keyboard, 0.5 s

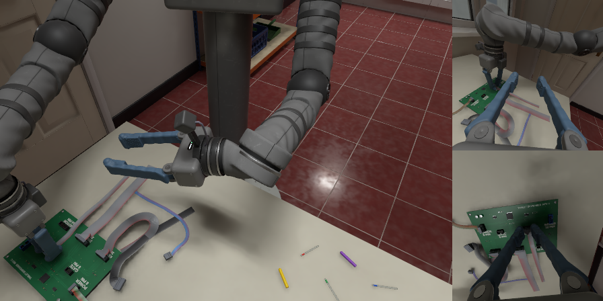R -360 564 290, -1 100 1, -85 -1 53, 16. L -191 393 383, -96 17 22, 21 -6 98, 44. Camera 593, -1 71 70, 100 1 0

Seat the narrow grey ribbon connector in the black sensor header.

R> r6 s1 k1 z15
